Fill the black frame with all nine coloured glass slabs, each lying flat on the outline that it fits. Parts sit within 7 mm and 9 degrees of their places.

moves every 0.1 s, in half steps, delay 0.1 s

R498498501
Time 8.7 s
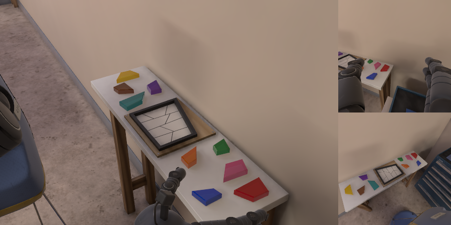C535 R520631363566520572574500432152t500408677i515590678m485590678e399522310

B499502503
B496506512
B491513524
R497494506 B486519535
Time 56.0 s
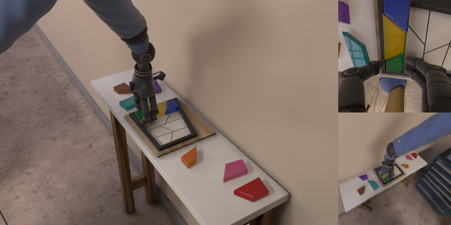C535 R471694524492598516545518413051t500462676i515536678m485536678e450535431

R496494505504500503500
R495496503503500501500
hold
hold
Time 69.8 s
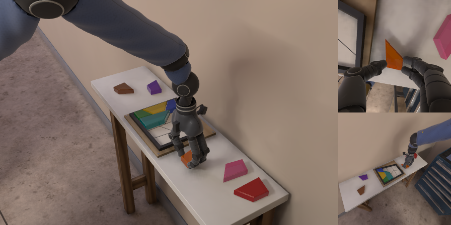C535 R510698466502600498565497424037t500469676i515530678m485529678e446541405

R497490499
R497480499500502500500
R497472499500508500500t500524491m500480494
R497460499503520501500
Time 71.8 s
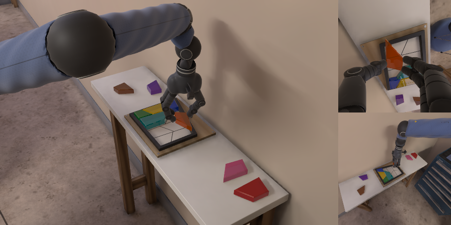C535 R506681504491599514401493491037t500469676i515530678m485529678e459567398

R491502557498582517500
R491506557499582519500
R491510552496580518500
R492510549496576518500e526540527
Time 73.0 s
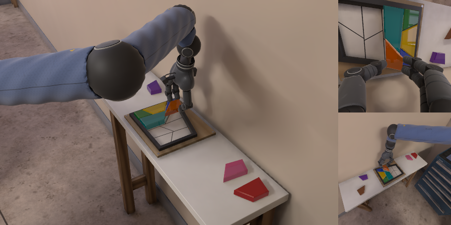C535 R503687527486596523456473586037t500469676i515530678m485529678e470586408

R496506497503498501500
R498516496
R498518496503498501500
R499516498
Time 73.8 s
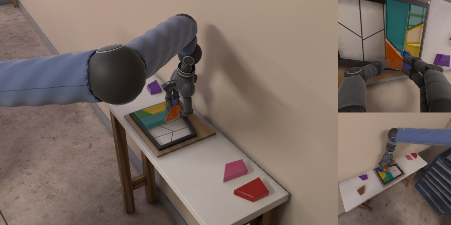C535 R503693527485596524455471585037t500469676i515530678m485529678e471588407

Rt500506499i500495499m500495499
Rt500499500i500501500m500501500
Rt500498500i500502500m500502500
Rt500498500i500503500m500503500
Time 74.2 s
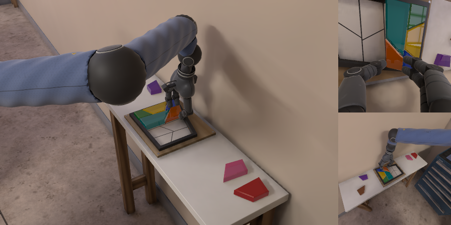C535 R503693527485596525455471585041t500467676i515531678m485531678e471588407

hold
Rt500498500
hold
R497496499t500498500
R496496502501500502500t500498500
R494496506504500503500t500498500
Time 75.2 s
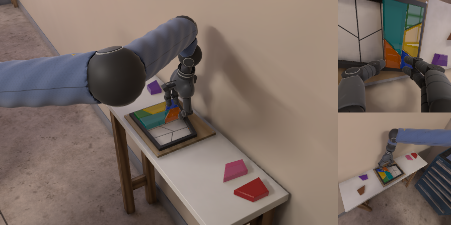C535 R503693528483595527456469584046t500464676i515533678m485533678e471588407

hold
hold
R496476497499500498500t500502500
R497452495497500495500t500497500i500504500m500504500
R507436478494500489500t500490500i500510500m500510500
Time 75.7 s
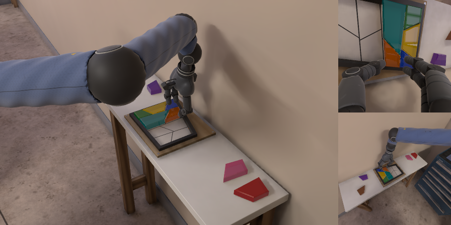C535 R503690528484595526455469584046t500465676i515534678m485534678e470588407

R517434455492500484500
R531450430489500479500
R539474411485500476500m500503500
R546488403483500473500
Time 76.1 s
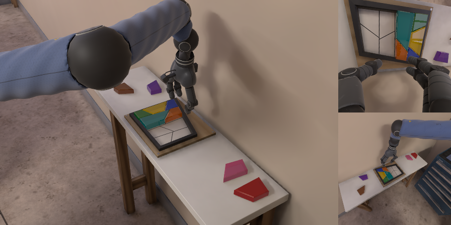C535 R508679517497598520452481586065t500456676i515543678m485543678e465576403

R547496400483500473500
R545496401483502473500
R543496402483502473500
R543496402485500472500
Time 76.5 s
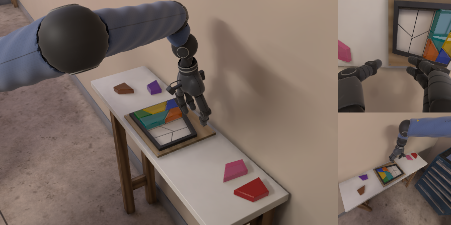C535 R520679495517598508451501587065t500455676i515544678m485543678e456564396

R546496403486500473500
R543498402486500478500
R545498401488500481500
R547496400493498488500
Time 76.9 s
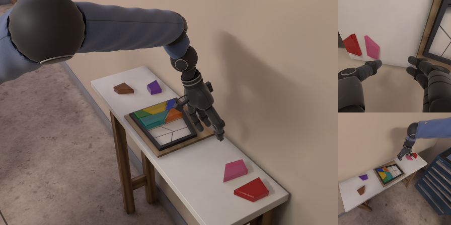C535 R532679471535594498453520586066t500455676i515544678m485543678e446554389

R547496400496498493500
R547500400
R548504402497498499500
R544512409
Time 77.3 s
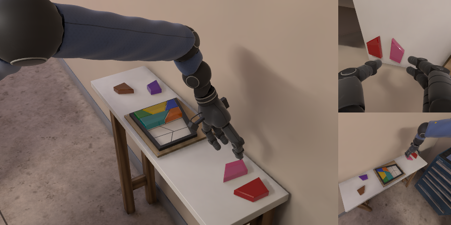C535 R543680449537593496452523585066t500455676i515544678m485543678e440552383

R539516416
R530516432
R520512453499500498500
R511506474
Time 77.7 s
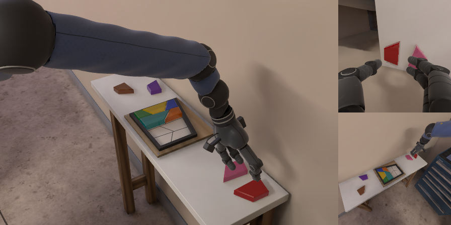C535 R551684435537593496451523584066t500455676i515544678m485543678e439554379

R502502487
R500498496
hold
hold
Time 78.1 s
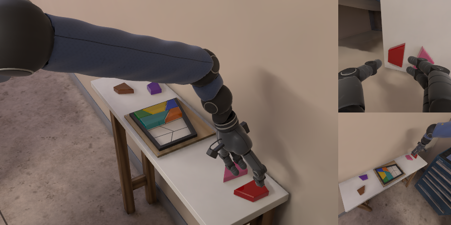C535 R552685433538593496451523584066t500455676i515544678m485543678e439554379

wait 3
R496498502
hold
hold
R498496501
hold
R500498500501498502500
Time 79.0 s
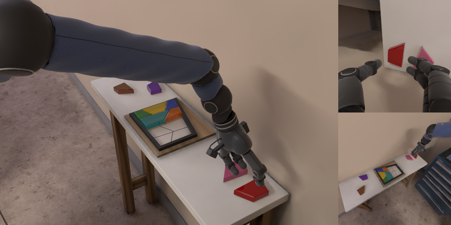C535 R552685433538593496451523584066t500455676i515544678m485543678e439554379

R506504499503498514500
R514508497503500528500
R520516499504500534500
R520520499505500536500
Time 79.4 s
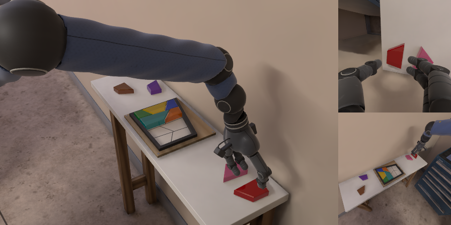C535 R554687433521598499448512584066t500455676i515544678m485543678e446558385

R518522500507500535500
R515526499506500533500i500499500
R506532499504500520500t500504500i500497500m500497500
R500534500t500502500
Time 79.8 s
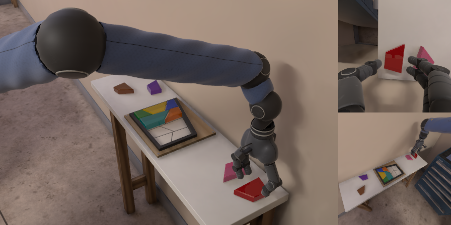C535 R557693432499600503446497584065t500455676i515543678m485543678e456565394

R497522499t500506499i500495499m500495499
R496508500t500500501i500499500m500499500
R497500499t500499501
hold
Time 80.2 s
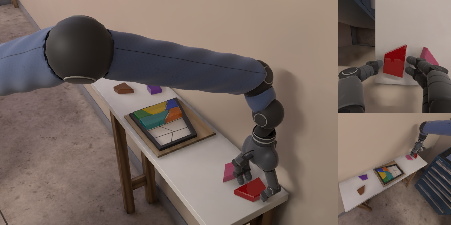C535 R557698433498600503446496584059t500459676i515540678m485540678e458568396

R497498499
hold
hold
hold
R498496496
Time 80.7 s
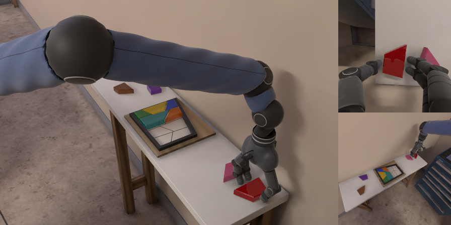C535 R557698433498600503446497584061t500457677i515541678m485541678e458568396

hold
R496496497
hold
hold
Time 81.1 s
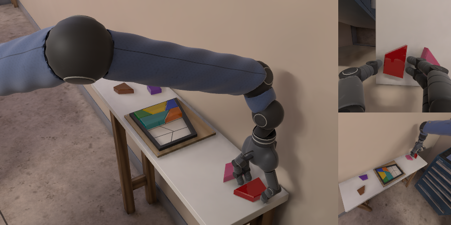C535 R557698432498600503446497584061t500457677i515541678m485541678e458568396

hold
Rt500505500i500495500m500495500
hold
Rt500506500i500495500m500495500
Rt500501500i500499500m500499500
Rt500511497i500492498m500493498
Rt500522493i500484496m500484496
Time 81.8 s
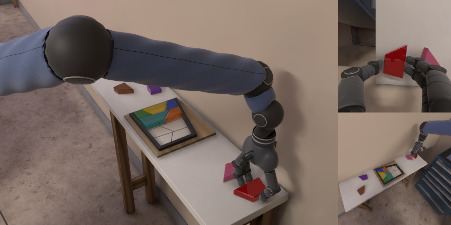C535 R557698432498600503446497584052t500462677i515537678m485537678e458568396

Rt500528490i500479494m500479494
Rt500526492m500480495
Rt500526492i500478495m500479495
R497494499
R497492499t500525492
R497490499
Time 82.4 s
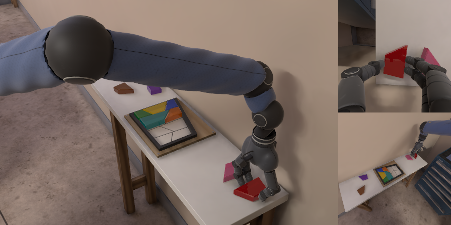C535 R557698432498600503446497584049t500464676i515536678m485536678e458568396

R497480499t500524493i500480495m500480495
R497464499m500481495
R494444506t500523493
R486426516504500503500i500481495
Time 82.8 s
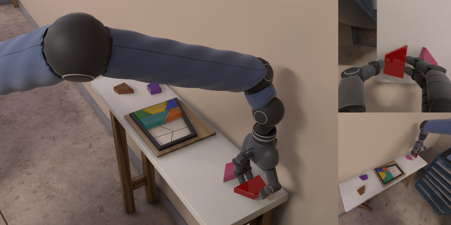C535 R557693432499600503446497584049t500464676i515536678m485536678e457565396

R471430536506500503500
R457452559506500503500
R445476576506500503500
R441490581506500503500
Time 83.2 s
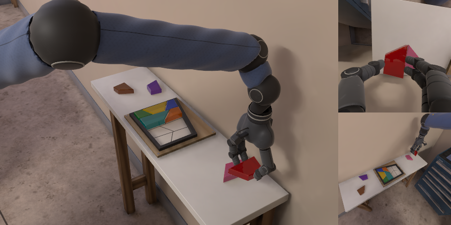C535 R552682440497600506447493584049t500464676i515536678m485536678e453560395

R438496585506500503500
R440498584506500503500
R440496584507500505500
R440496584507500505500
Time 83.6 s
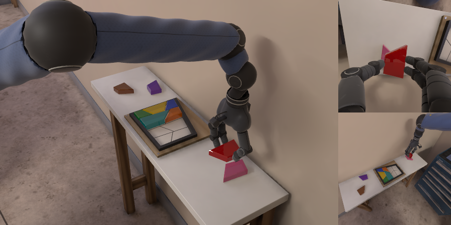C535 R539681458495599510447489584049t500464676i515536678m485536678e452561392

R439496582507500505500
R439496582507500505500
R441496581506500503500
R440496584508500502500
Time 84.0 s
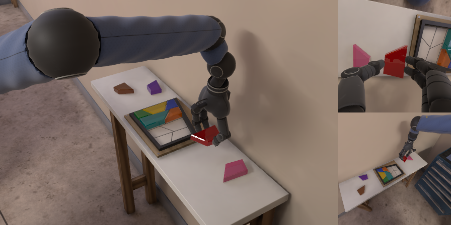C535 R525681479492599515447483583049t500464676i515536678m485536678e454565391

R441498581509500504500
R441500581507500505500
R443506580506500503500
R445512576506500503500
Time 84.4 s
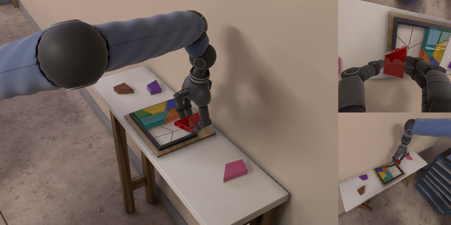C535 R512682497490598519448478583049t500464676i515536678m485536678e458571393

R456514562506500503500
R465514546506500503500
R477510528505500502500
R485504515
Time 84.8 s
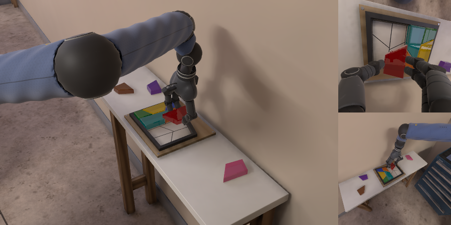C535 R504685509488597522449475582049t500464676i515536678m485536678e461576395

hold
R496496500
hold
hold
hold
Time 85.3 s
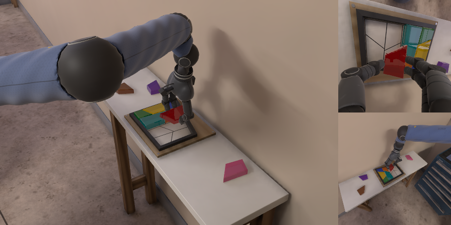C535 R502687511488596524449473582049t500464676i515536678m485536678e462578395

R498504496504502503500
R497514495
R498520496503500501500
R499522498
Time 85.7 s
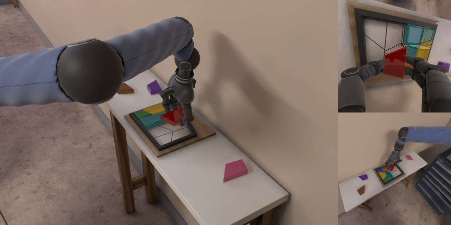C535 R502690511487596525450471581049t500464676i515536678m485536678e462579394

R497516499502500499500
R497508499
R496502497
R497500499t500517496i500485496m500486497
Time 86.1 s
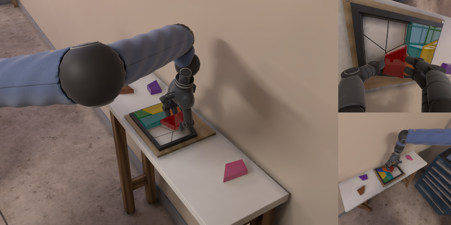C535 R502693511487596526450471581049t500464676i515536678m485536678e462580394

Rt500506499i500495499m500495499
Rt500499500i500501500m500501500
Rt500498500i500502500m500502500
Rt500497500i500503500m500503500
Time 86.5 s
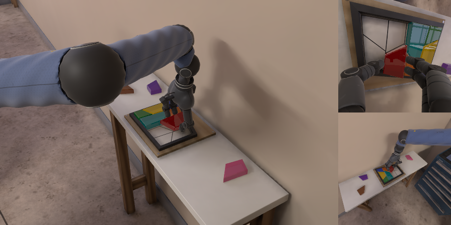C535 R502694511487596526449471581053t500462676i515537678m485537678e462580394

hold
Ri500502500
Rt500499500m500501500
Rt500499500i500501500
R496496502503500501500t500499500
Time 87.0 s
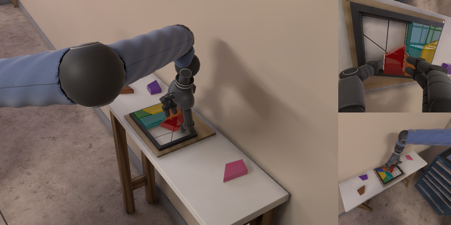C535 R502694511487596526450471581057t500459676i515540678m485539678e462580394

R494496506504500503500m500501500
R494496506504500503500
R495496503504500503500
R496496502
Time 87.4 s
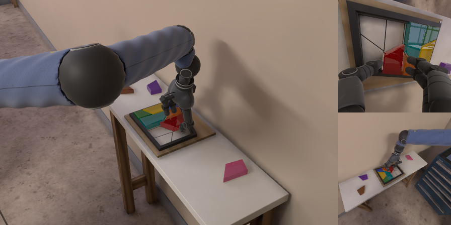C535 R502693512485595529450468580059t500458676i515540678m485540678e462581394

hold
hold
hold
R496478500500500496500t500500501
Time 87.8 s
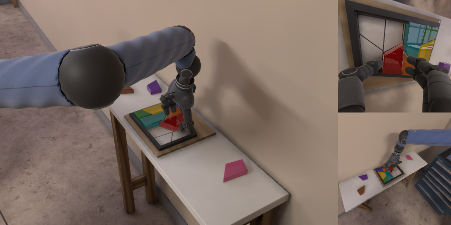C535 R502693512485595529450468580059t500458676i515540678m485540678e462581394

R495456503500496491500
R487438518501488484500
R476432540500476475500
R466450568497464465500t500500499
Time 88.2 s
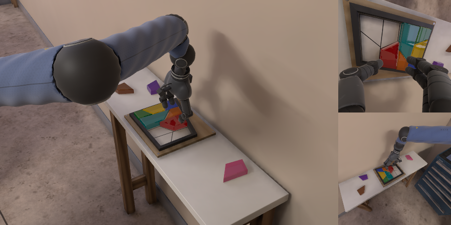C535 R500684515492596528442472577059t500458677i515540678m485540678e461578393

R459474585495456460500
R460492582494456463500
R465496571494458467500
R469496562493462470500e538546555
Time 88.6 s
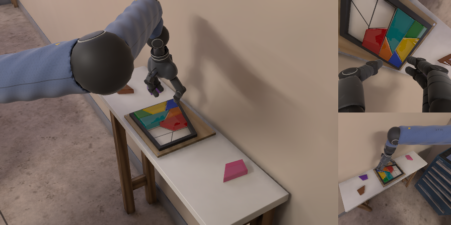C535 R493679532511596525416495555059t500458676i515540678m485540678e466579403

R473496548493470479500e534550548
R479498538495476487500e526542536
R484498529496482488500
R484496529496482488500
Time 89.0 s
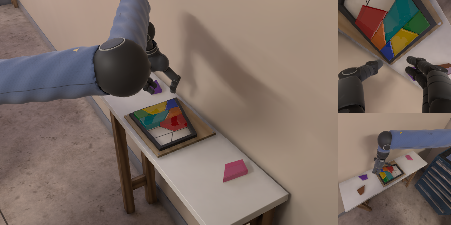C535 R489679542520595524407510535060t500458676i515540678m485540678e473587413

R484496529494482489500
R484496529495482491500
R484496533495480491500e495450537
R481498542494474489500e485420553
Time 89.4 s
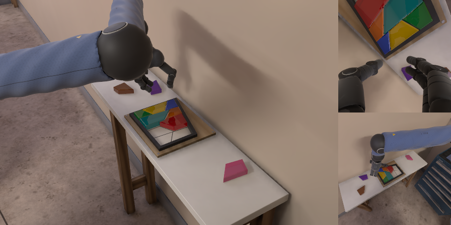C535 R486679548524594523404519521060t500458676i515540678m485540678e474582422

R478498548493470490500e479410563
R476500549494468492500e482428564
R473504553494464492500
R471510561491458491500
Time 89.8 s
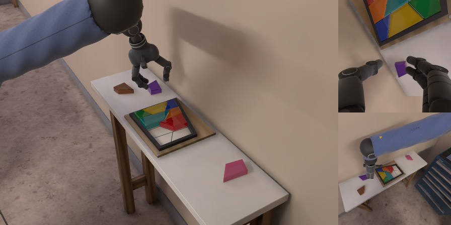C535 R480680560526594523404528494060t500458676i515540678m485540678e469560441

R470514563491458491500
R474514557494464492500
R479510541494474494500
R488504520498486496500
